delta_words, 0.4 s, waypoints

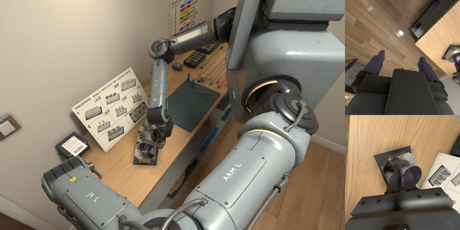R -124 872 552, -44 89 4, -89 -45 2, 16. L -220 682 171, 0 100 0, 7 0 100, 94. Base. Camera 951, 0 74 67, 100 0 0

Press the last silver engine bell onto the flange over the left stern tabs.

R right 4 up 9 L right 0 B500500500
